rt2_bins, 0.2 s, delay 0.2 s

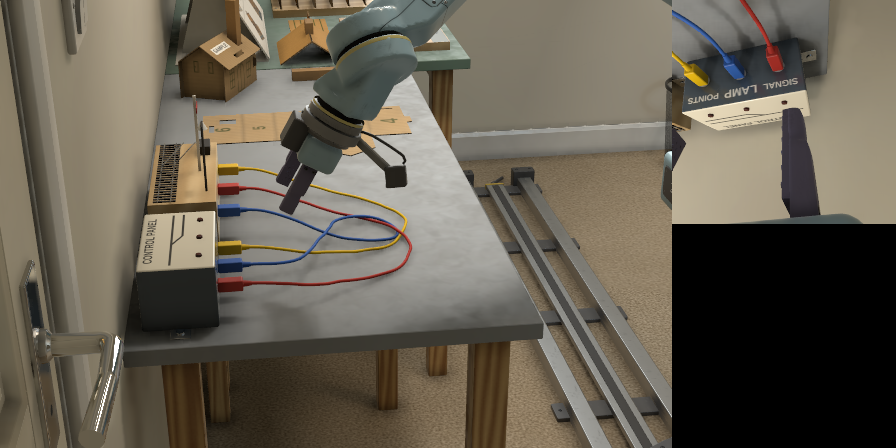R 745 219 149, 49 0 -87, 0 100 0, 72. Camera 788 1382 651, -7 -91 -42, -100 9 -2

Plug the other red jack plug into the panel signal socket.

1 128 128 128 128 128 128 0
